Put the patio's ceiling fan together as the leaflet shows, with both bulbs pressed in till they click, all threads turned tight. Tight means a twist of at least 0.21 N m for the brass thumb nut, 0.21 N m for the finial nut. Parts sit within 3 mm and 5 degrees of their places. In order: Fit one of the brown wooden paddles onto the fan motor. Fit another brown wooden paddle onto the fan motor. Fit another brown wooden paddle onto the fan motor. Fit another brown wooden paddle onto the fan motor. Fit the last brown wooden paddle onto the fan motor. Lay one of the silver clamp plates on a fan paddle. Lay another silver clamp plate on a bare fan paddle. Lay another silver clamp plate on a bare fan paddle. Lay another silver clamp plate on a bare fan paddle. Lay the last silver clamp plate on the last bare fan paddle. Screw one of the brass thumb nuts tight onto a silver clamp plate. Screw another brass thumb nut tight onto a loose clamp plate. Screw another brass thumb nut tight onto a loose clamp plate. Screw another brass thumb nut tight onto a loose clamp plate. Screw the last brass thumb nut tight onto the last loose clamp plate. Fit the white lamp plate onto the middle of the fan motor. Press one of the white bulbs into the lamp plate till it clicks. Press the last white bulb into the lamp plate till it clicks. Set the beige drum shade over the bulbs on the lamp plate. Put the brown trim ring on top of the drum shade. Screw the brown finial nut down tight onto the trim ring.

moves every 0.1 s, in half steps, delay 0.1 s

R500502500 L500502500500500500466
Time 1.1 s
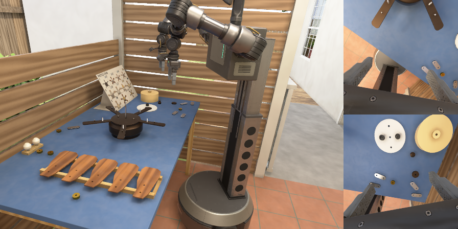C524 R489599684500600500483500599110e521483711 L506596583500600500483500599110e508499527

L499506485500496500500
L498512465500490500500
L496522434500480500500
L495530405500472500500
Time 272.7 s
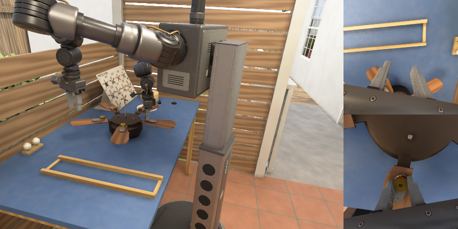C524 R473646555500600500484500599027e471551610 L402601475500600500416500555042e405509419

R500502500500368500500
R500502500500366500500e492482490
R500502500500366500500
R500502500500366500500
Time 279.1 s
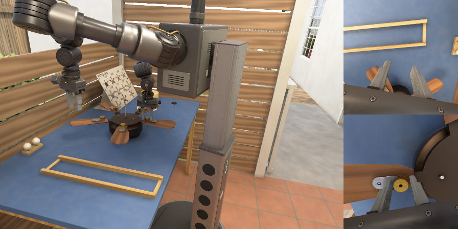C524 R473646555500600500400500502037e469547608 L402601475500600500416500555042e405509419

R500502500500364500500
R500502500500366500500e492480490
R500500500500366500500
R501500502500364500500
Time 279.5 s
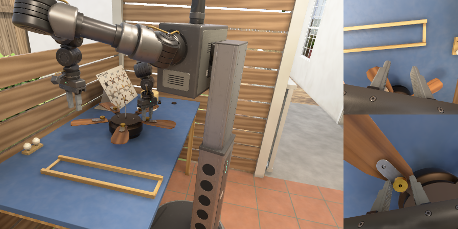C524 R473646555500600500435500424037e467544606 L402601474500600500416500555042e405509419

R502502499500364500500e493480492
R501502502500364500500
R500502500500366500500e501500502
R500502500500364500500
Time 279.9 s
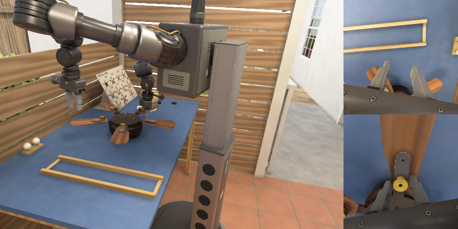C524 R473646555500600500518500402037e466540604 L402601475500600500416500555042e405509419

R502502499500366500500
R500502500500366500500
R500502500500366500500e503504508
R500502500500366500500
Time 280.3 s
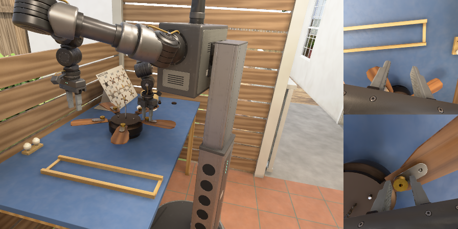C524 R473646555500600500588500453037e466540603 L402601475500600500416500555042e405509419

R500502500499366498500
R500502500500364500500
R500502500500364500500e502502506
R502502499500366500500
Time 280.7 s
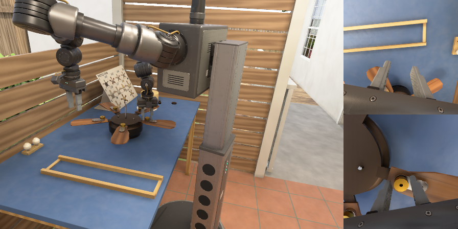C524 R472646555500600500592500539037e466540603 L402601475500600500416500555042e405509419

R500502500500380500479
R501502502500462500500
R500502500500558500500
R500502500500620500500
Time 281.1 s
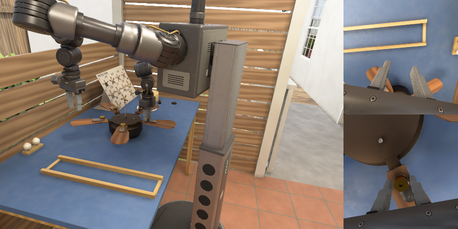C524 R473646555500600500552500585028e466541604 L402601475500600500416500555042e405509419

R500504500500634500500
R500504500500636500500
R500504500500634500500e506514511
R500504500500634500500
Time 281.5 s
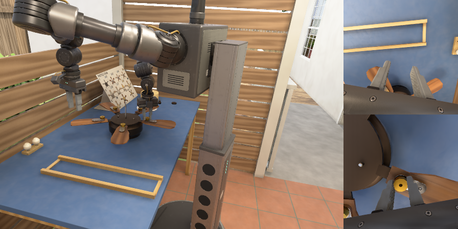C524 R473646555500600500597500526025e468544606 L402601475500600500416500555042e405509419

R500504500500634500500
R500504500500636500500
R500504500500634500500e506516506
R500504500500636500500
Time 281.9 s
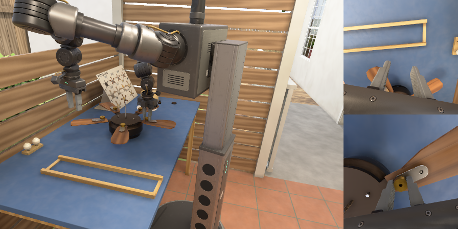C524 R473646555500600500581500442025e469547608 L402601475500600500416500555042e405509419

R500504500500634500500
R500504500500636500500e506514506
R500504500500636500500
R500504500500636500500
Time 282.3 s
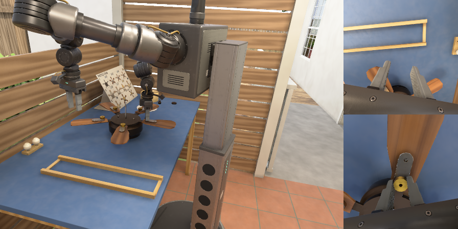C524 R473646555500600500507500400025e470550609 L402601475500600500416500555042e405509419

R500504500500636500500
R500504500500636500500e504512501
R500504500500636500500e494486494
R500504500500636500500
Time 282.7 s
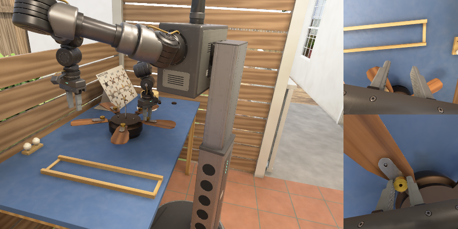C524 R473646555500600500426500432025e471553611 L402601475500600500416500555042e405509419

R500504500500634500500
R500504500500636500500
R500504500500634500500e497494497
R500504500500636500500e493484492
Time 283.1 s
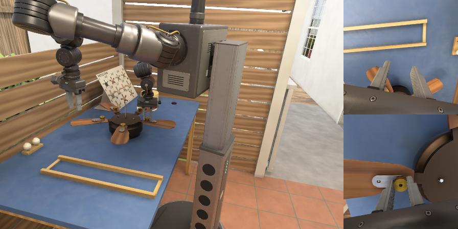C524 R473646555500600500401500514025e471553611 L402601474500600500416500555042e405509419

R500504500500636500500
R500504500500636500500
R500504500500628500500
R500504500500586500500e502508499
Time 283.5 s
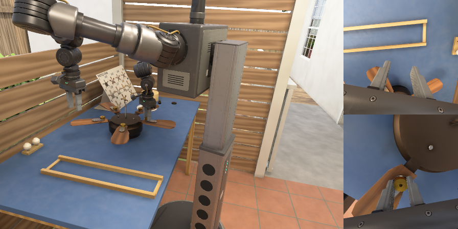C524 R473646555500600500449500586025e471553611 L402601474500600500416500555042e405509419

hold
R500504500500508500500
hold
hold
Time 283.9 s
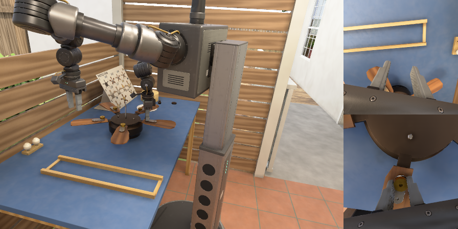C524 R473646555500600500485500599025e472553611 L402601474500600500416500555042e405509419

R500504500500450500512
R500504500500400500500
R500504500500366500500e493484492
R500502500500364500500
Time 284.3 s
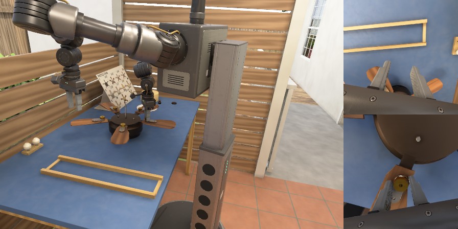C524 R473647555500600500448500585037e471552610 L402601475500600500416500555042e405509419

R500500500500364500500
R502502499500364500500e491478492
R500502500500366500500
R500502500500366500500
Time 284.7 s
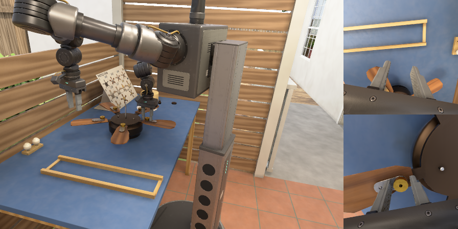C524 R473647555500600500403500524037e470550609 L402601475500600500416500555042e405509419

R500502500500366500500
R500502500500366500500
R500502500500366500500e492480488
R500500500500366500500
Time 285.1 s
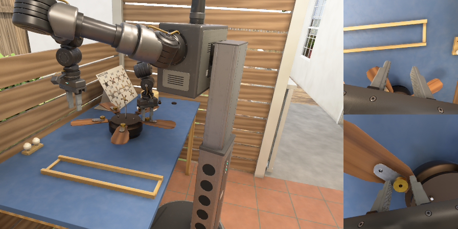C524 R473647555500600500420500440037e469547608 L402601475500600500416500555042e405509419

R500502500500366500500
R500502500500366500500e492480490
R500502500500366500500
R500502500500364500500
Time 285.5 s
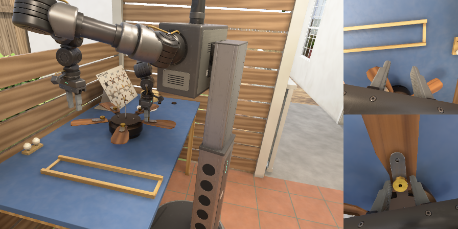C524 R473647555500600500507500400037e467542605 L402601475500600500416500555042e405509419

R503502501500364500500e492478490
R500502500500366500500e497492499
R500502500500366500500e501502504
R500502500500366500500
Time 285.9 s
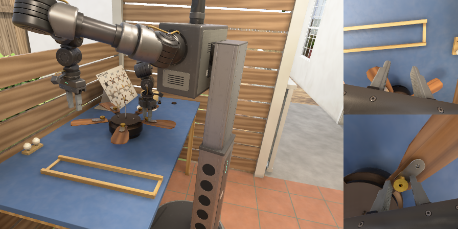C524 R473646555500600501575500434037e466540603 L402601474500600500416500555042e405509419

R501502502500364500500
R500502500500364500500e502502506
R502502499499366498500
R502502499499364498500
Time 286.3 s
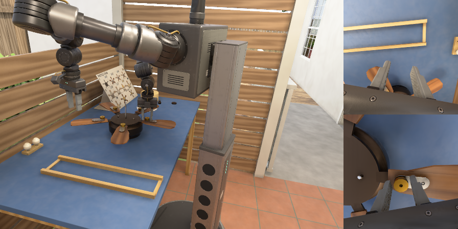C524 R473647555500600500596500527037e466541604 L402601474500600500416500555042e405509419

R499502503500366500500
R500502500500380500479
R499502498500462500500
R500502500500552500500
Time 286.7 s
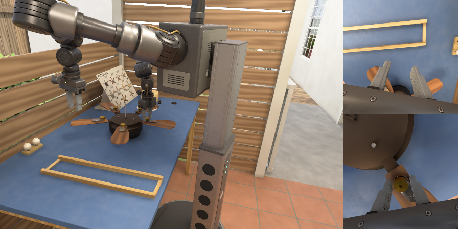C524 R473647555500600500551500586037e466540603 L402601475500600500416500555042e405509419

R500502500500612500500
R500502500500626500500
R500502500500628500500e505512509
R500502500500628500500
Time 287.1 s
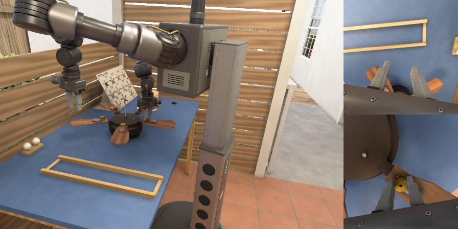C524 R473647555500600500591500541025e467543605 L402601475500600500416500555042e405509419

R500502500501626502500
R500502500501626502500
R499502498500626500500
R499502498500626500500e504510507
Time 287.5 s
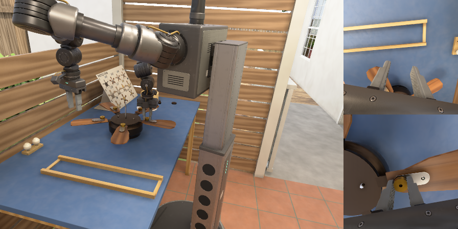C524 R473647555500600500595500470025e468545607 L402601475500600500416500555042e406509419

R499502498500628500500
R499502498501626502500
R500502500501626502500
R500502500501626502500
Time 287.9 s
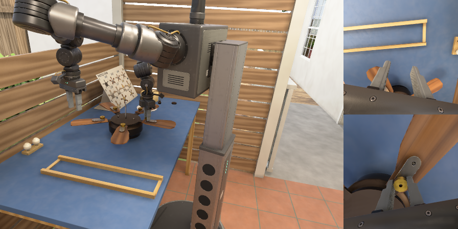C524 R473647555500600500541500409025e469548608 L402601475500600500416500555042e405509419

R500502500500626500500e505508509
R500502500500628500500
R500502500500628500500
R500502500500628500500
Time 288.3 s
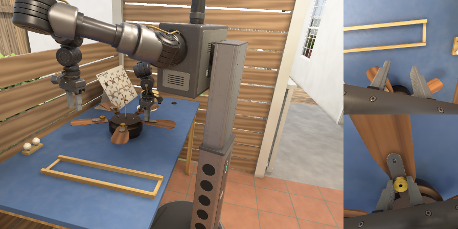C524 R473647555500600500461500408025e470551609 L402601475500600500416500555042e405509419

R500500500500628500500
R500500500500628500500e498496494
R500500500500630500500e492482490
R500502500500624500500
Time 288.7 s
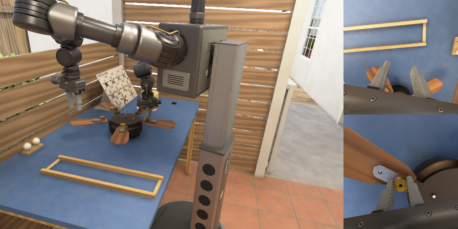C524 R473647555500600500406500466025e471553611 L402601475500600500416500555042e405509419

R500502500500584500500
R500502500500540500500
hold
hold
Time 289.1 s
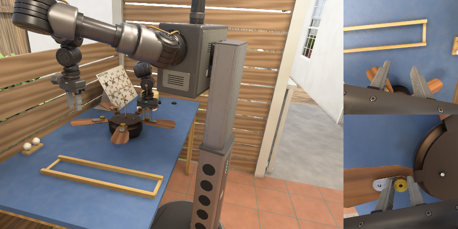C524 R473647555500600500402500522027e471552610 L402601474500600500416500555042e405509419

hold
R500502500500550500500
R500502500500590500500
R500502500500580500500
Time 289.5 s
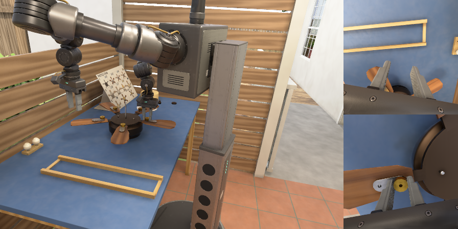C524 R473647555500600500409500541026e472554611 L402601474500600500416500555042e405509419

R500502500500538500500
hold
R500502500500506500500
hold
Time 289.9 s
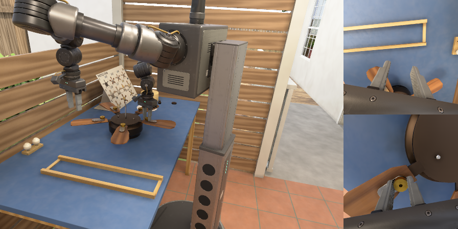C524 R473647555500600500421500561026e472554611 L402601475500600500416500555042e405509419

hold
R500502500500504500516
hold
hold
hold
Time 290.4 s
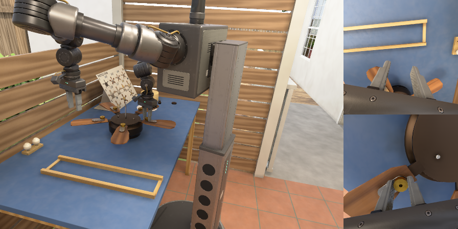C524 R473647555500600500421500562035e472554611 L402601475500600500416500555042e405509419

hold
hold
R500488500e490470495
R501464502e482436491
R498450524500496500510e493422511
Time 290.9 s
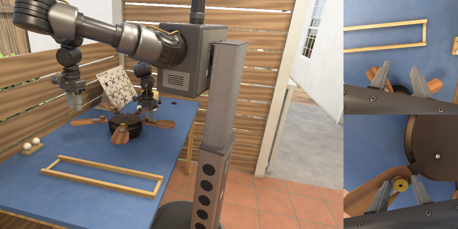C524 R473646555500600500422500563042e471553611 L402601475500600500416500555042e405509419

R497452558500490500500
R493468597500484500500
R490486624500478500500
R489498639500476500500
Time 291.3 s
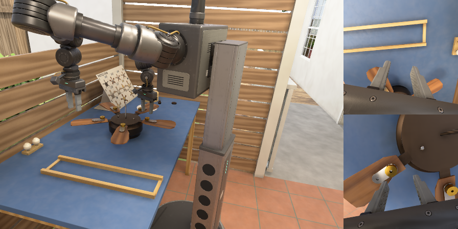C524 R472637564500600500419500558052e474541619 L402601474500600500416500555042e405509419

R489502641500476500500
R489502639500476500500e592474589 Le500500500
R488502637500476500500
R489502639500476500500
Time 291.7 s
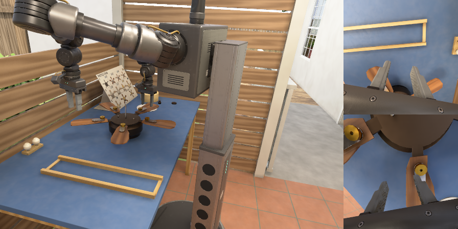C524 R470637591500600500411500545052e491537638 L402601475500600500416500555042e405509419

R489504639500476500500
R487510642502474499500
R488522637502474499500e550496527 Le500500500
R488536631501474502500e541516522
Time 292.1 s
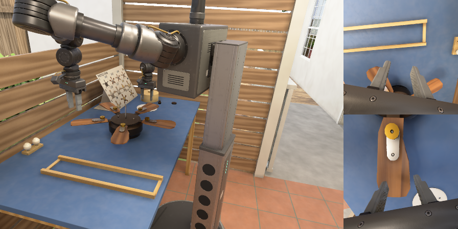C524 R467637618500600500405500530052e506534649 L402601475500600500416500555042e405509418

R489552627501474502500e530538515
R491568622501474502500e515546506
R492578617502476499500e496550493
R490582607503478501500
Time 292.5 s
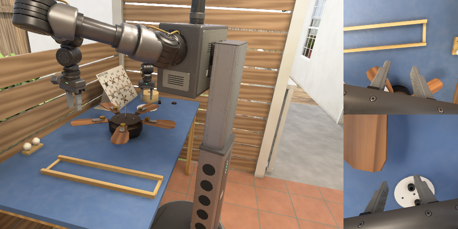C524 R465648645500600499401500511052e512541652 L402601475500600500416500555042e405509418

R489582592503480501500e483568481
R492574564501484502500
R497568533
R498550511
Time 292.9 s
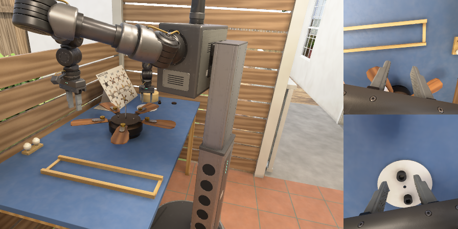C524 R464660661500600500400500500052e509551649 L402601475500600500416500555042e405509418

R497528499
hold
hold
hold
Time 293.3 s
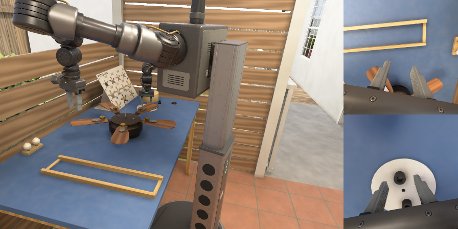C524 R463667662500600500400500499052e507556646 L402601475500600500416500555042e405509419

R502514499
R503526501
R502534499
R500532500500500500462
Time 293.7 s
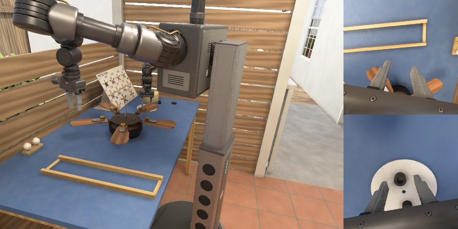C524 R464669662500600500400500499052e507558646 L402601475500600500416500555042e405509419

R502522499
R502510499
hold
hold
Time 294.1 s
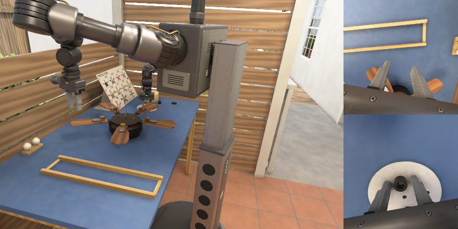C524 R464673662500600500400500499028e506561644 L402601475500600500416500555042e405509419

hold
R500496500
R500476500
R497452499
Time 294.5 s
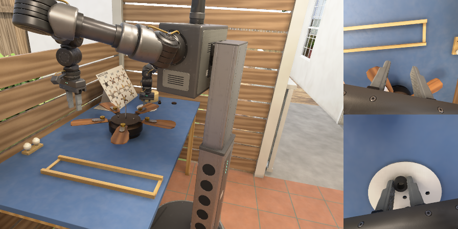C524 R464673662500600500400500499025e506561644 L402601475500600500416500555042e405509419

R484432484
R466424463500504500500
R444428437500508500500
R427436417500510500500
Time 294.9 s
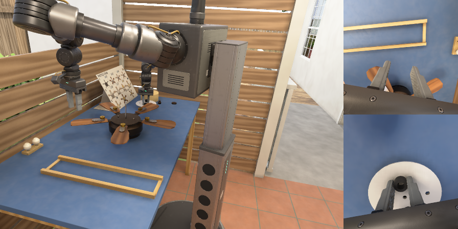C524 R461662659500600500400500500025e507553647 L402601475500600500416500555042e405509419

R417444406499508498500e440468466
R416444404499510498500e431468458
R420444403500510500500e430470456
R428444400500510500500e440470455
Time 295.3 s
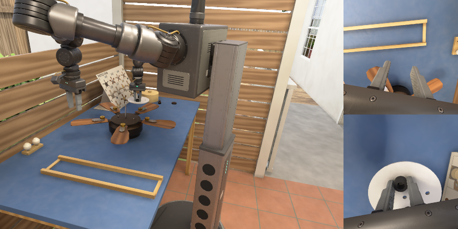C524 R446649643500600500400500506025e497546642 L402601475500600500416500555042e405509419

R438444394500510500500
R449442389500510500500
R466444383500510500500
R477444379500510500500
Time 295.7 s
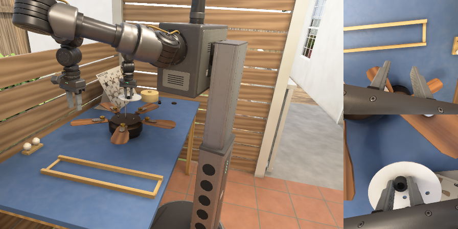C524 R434639623500600500401500514025e487541634 L402601475500600500416500555042e405509419

R487444377500510500500e464468462
R489444377500510500500e456450452
R491448382500510500500e456444447
R493452393500510500500e458442440
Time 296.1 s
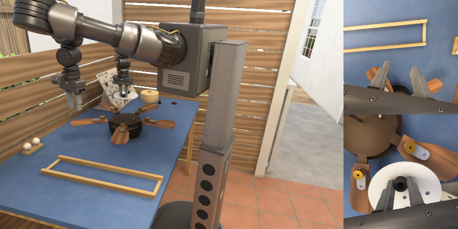C524 R430626597500600500402500521025e477532623 L402601475500600500416500555042e405509419

R495462413e468458450
R496472438500504500500e479472465
R500488468e489490480 Le502494499
hold
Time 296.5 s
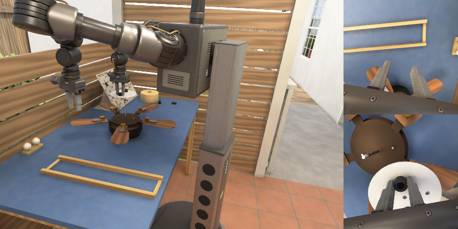C524 R429620582500600500403500525025e473526617 L402601474500600500416500555042e405509419

hold
hold
hold
R506500481
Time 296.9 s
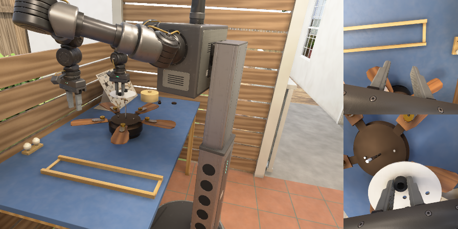C524 R429619581500600500403500525025e472526616 L402601475500600500416500555042e406508419

R514502459
R521504431
R526504415e476492455
R529504407e474486448
